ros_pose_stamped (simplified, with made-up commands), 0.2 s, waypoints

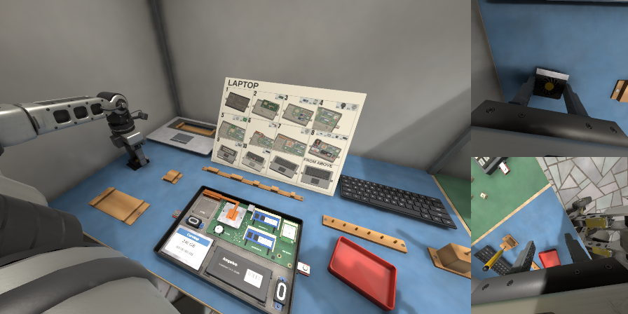R 289 -290 196, 0 0 -100, -98 18 0, 59. L 325 615 20, 0 0 -100, -4 -100 0, 55. Base. Head 33 39. Camera 112 47 423, 65 42 -63, 54 -84 0
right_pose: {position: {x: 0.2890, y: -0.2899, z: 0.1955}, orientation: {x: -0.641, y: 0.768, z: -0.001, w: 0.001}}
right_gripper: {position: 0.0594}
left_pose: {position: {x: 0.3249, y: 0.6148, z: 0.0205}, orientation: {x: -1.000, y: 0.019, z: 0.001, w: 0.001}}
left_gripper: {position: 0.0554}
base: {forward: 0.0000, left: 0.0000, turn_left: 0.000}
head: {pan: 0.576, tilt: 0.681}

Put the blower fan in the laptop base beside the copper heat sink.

left_pose: {position: {x: 0.3249, y: 0.6151, z: 0.0203}, orientation: {x: -1.000, y: 0.019, z: 0.001, w: 0.002}}
left_gripper: {position: 0.0154}
